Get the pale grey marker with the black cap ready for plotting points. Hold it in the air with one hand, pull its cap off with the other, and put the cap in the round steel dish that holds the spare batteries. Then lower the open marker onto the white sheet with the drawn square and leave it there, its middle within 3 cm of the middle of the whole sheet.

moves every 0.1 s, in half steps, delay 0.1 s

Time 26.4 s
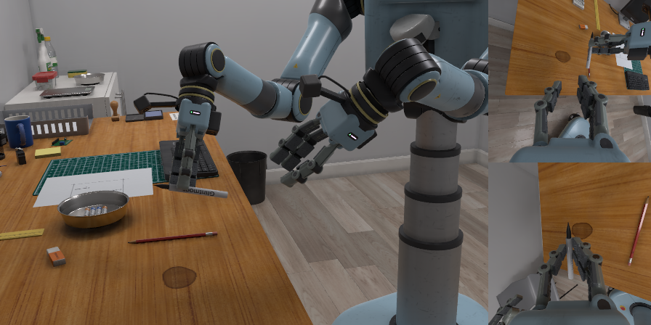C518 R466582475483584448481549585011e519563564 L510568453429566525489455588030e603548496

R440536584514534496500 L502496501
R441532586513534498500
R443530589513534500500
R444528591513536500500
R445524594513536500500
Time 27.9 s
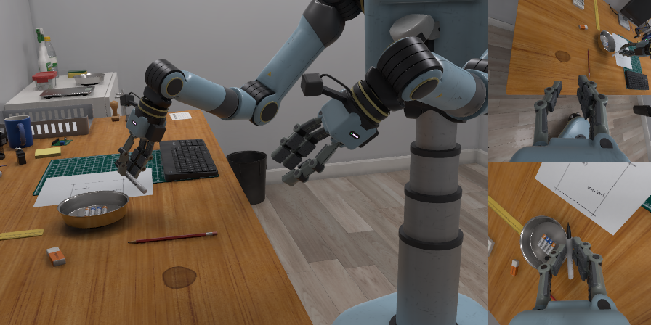C518 R426596549453588507563528572011e502571601 L511568453429566525489455588030e603548496

R471484592508534515500
R474480590508534515500 L502496501
R477478585508532515500
R480476577506528514500
R486480558505522512500
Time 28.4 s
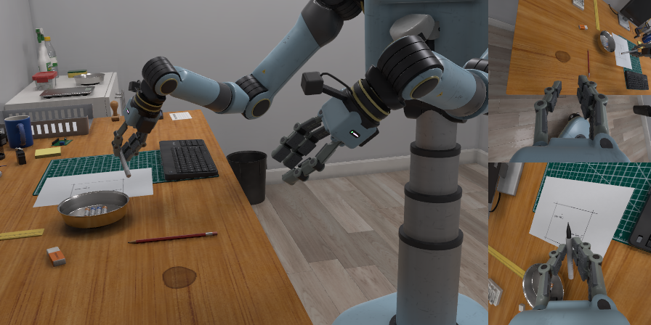C518 R419592572447580528578533553011e498570613 L511567452429566525489455588030e603548495

R492486539503516509500
R496492518
hold
hold
hold
hold
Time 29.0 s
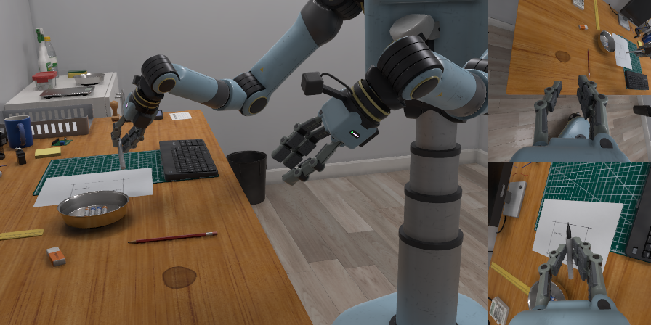C518 R417589579446577534581537546011e497568618 L511568452429566525489455588030e603548495

hold
L500498500
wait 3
R492506504497500497500
R484516510492498491500
R472528516484496484500
R462536520479496479500
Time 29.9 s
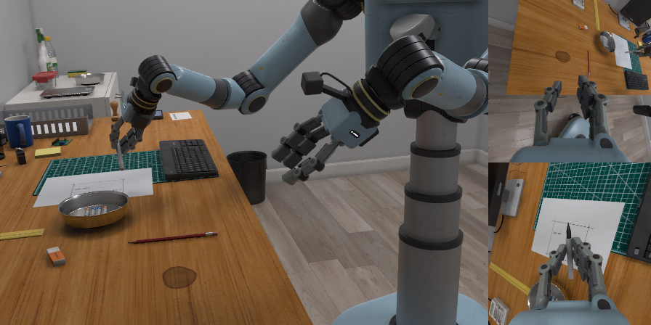C518 R416591580448579532582535545011e495567619 L511567452429566525489455588030e603548495

R455542522475496473500
R453544523473496473500
R452542525472496474500
R452540525472496474500
R460540521475496480500
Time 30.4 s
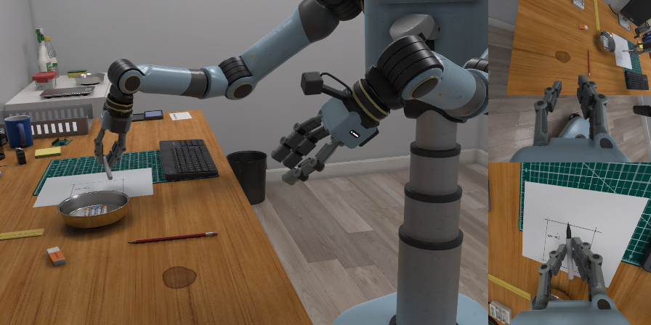C518 R404602586467594512588525541011e488557624 L511567452429566525489455588030e603548495

R470538516481496486500
R482536511488498492500
R492532504495500496500
R499526502
R500518500
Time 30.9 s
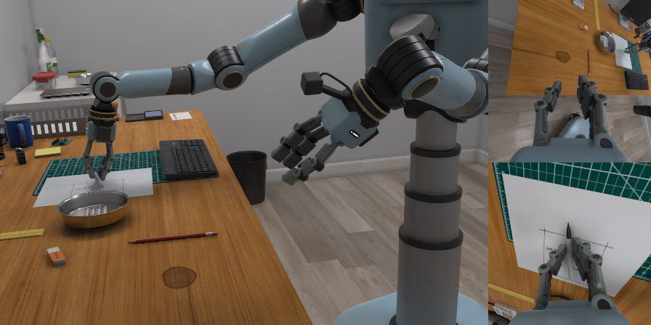C518 R397613590480598497590520539011e483550618 L511567452429566525489455588030e603548495

hold
hold
R500502500500500500500
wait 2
R502502501500500500510
R502502501500500500508
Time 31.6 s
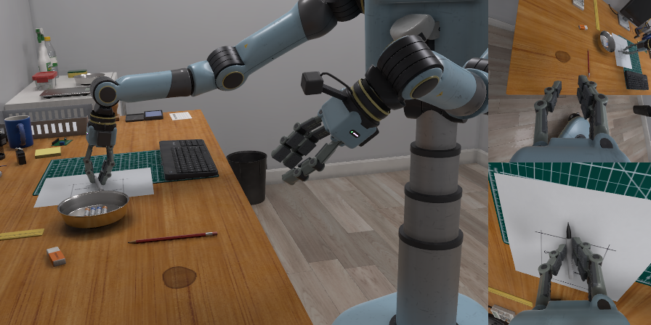C518 R397615590480598497590520539011e483551617 L511567452429566525489455588030e603548495

hold
R500500500
L500498500500500500540
R500492500 L500498500500500500540
R502482501500500500540 L502498501500500500540
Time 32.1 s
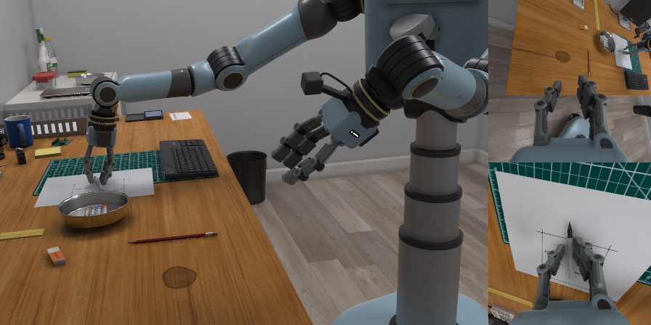C518 R397615589480598497590520539018e483551617 L511567452429566525489455588032e603548495

R504468499504498501540 L501500503500500500540
R508460494510498503540 L501500503500500500540
R515460486517496507540 L500500500500500500535
R526464479524494512540
R533466475526496517540 L502498501
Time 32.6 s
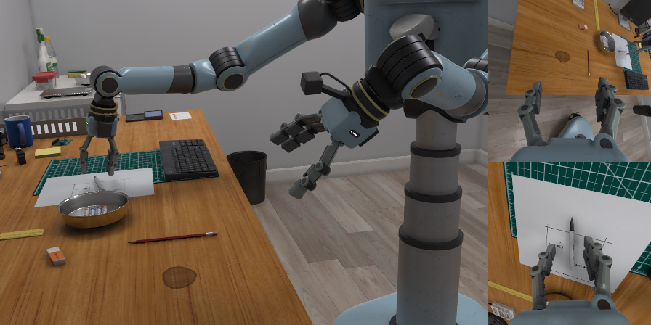C518 R399607588477597503588520542058e484552619 L511568452429566525489455588097e603548495

R538462474527498521532
R541458475526502525500
R545452478523506526500
R550448482519508527500
R548448486514510528500
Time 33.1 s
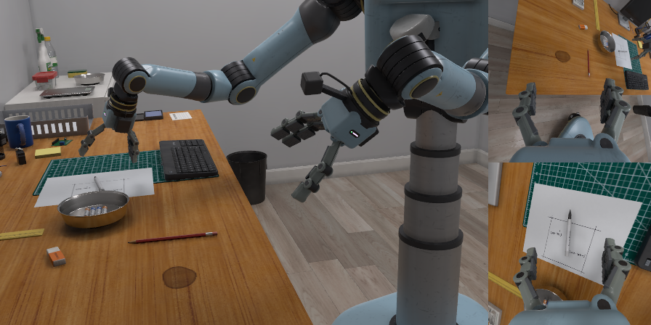C518 R409596581458588525584526548104e491562619 L511567453429566525489454588104e603548495

R538460491510508522500
R528474496506506514500
R515488499502504507500
hold
R500498500
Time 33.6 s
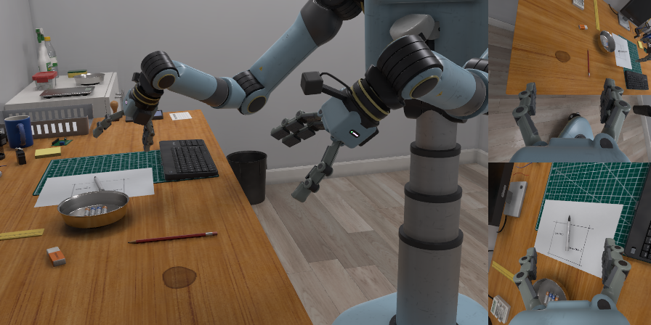C518 R418587579446577534581537546104e496568618 L511567453429566525489455588104e603548495

hold
hold
hold
hold
hold
